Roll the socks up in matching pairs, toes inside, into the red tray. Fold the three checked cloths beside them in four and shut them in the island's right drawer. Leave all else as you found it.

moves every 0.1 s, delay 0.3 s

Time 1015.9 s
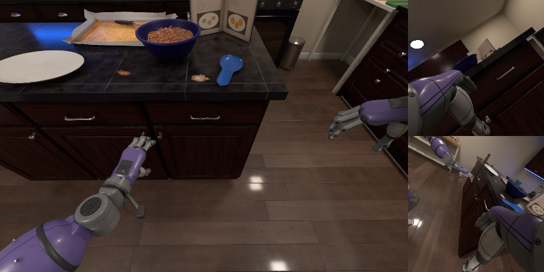C552 R596586314500600500409500542083t515498625i521596626m504596626r487596622e627532234 L455621323511577563487564425083t515502624i521404625m504404626r487404621e399586217 E500552

hold
hold
hold
hold
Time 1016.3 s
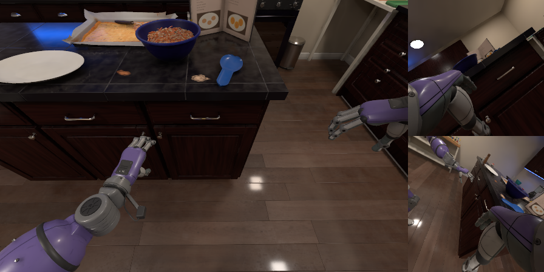C552 R596586314500600500409500542083t515498625i521596626m504596626r487596622e627532234 L455621323511577563487564425083t515502624i521404625m504404626r487404621e399586217 E500552

hold
hold
hold
hold
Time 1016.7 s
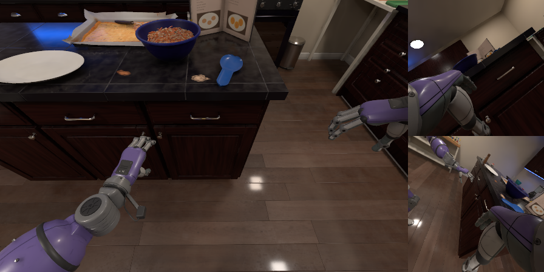C552 R596586314500600500409500542083t515498625i521596626m504596626r487596622e627532234 L455621323511577563487564425083t515502624i521404625m504404626r487404621e399586217 E500552

done
